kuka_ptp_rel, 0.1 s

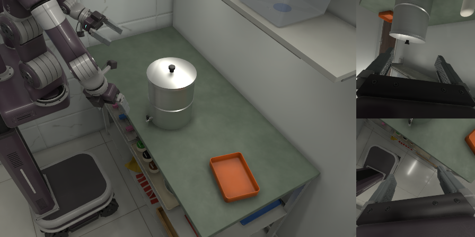R joints 67 -6 12 137 31 38 48, 219 -381 313, 31 9 -95, 62 -77 13, 94. L joints -10 0 33 132 -50 -54 15, 397 -14 336, 54 -72 -43, 79 61 -3, 94. Torso joints 770. Base. Camera -17 -1097 1051, 40 55 -73, 84 -55 4

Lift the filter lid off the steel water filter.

R: PTP_REL {A1 0.14, A2 -0.19, A3 -0.01, A4 0.15, A5 0.01, A6 0.06, A7 -0.14}
L: PTP_REL {A1 0.11, A2 -0.15, A3 0.03, A4 0.18, A5 -0.06, A6 -0.10, A7 -0.06}
SET_base({forward 5.8, left -8.6, turn_left -0.01})
